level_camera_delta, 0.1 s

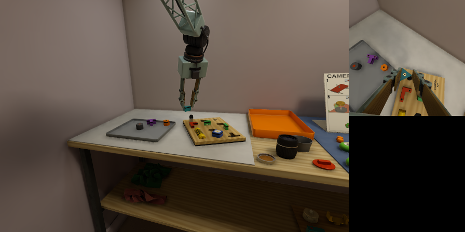R 62 200 914, -10 92 38, 98 1 22, 40. Base. Camera 327, -1 29 96, 100 4 0

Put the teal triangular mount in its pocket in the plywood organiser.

R552507504501506498494 B500500500
